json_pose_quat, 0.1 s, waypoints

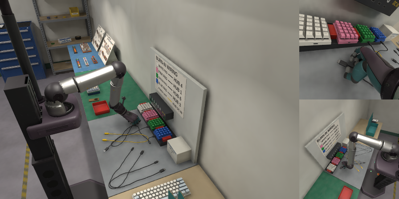R 517 159 805, 16 18 -97, 76 -64 1, 10, tips 17 29 107, 18 66 108, 7 43 74, -10 40 66, -21 39 60. Base. Camera 150 -1076 1838, 31 78 -54, 92 -38 -2
{"arm": {"position": [0.517, 0.159, 0.805], "rotation": [0.049, -0.900, -0.419, -0.111], "gripper": 0.010, "thumb": [0.017, 0.029, 0.107], "index": [0.018, 0.066, 0.108], "middle": [0.007, 0.043, 0.074], "ring": [-0.010, 0.040, 0.066], "little": [-0.021, 0.039, 0.060]}, "base": [0.000, 0.000, 0.000]}

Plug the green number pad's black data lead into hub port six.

{"arm": {"position": [0.516, 0.159, 0.798], "rotation": [0.052, -0.902, -0.414, -0.109], "gripper": 0.011, "index": [0.017, 0.066, 0.108], "middle": [0.007, 0.043, 0.075], "ring": [-0.010, 0.041, 0.066], "little": [-0.021, 0.039, 0.059]}, "base": [0.001, 0.000, 0.000]}
